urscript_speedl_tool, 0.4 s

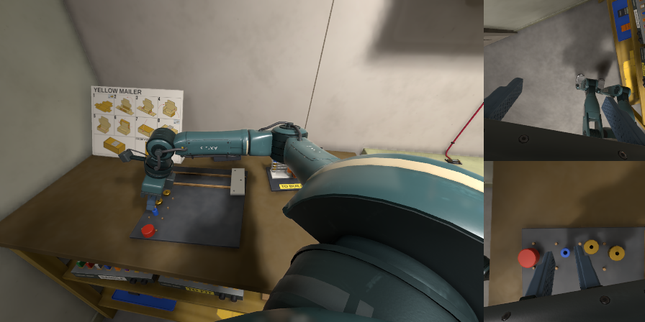R -264 432 377, -36 93 -4, -11 0 99, 28. L -559 141 -150, 0 100 0, 67 0 74, 110. Base. Head -48 37. Camera 500, 0 60 80, 100 0 0

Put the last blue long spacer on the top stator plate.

speedl(in_tool([0.002, -0.001, 0.013, 0.00, 0.00, 0.00]), a=5) # right
rq_move(191) # right
speedl(in_tool([0.000, 0.000, 0.000, 0.00, 0.00, 0.00]), a=5) # left
rq_move(0) # left
set_base([0.000, 0.000, 0.000])
set_head([0.00, 0.00])
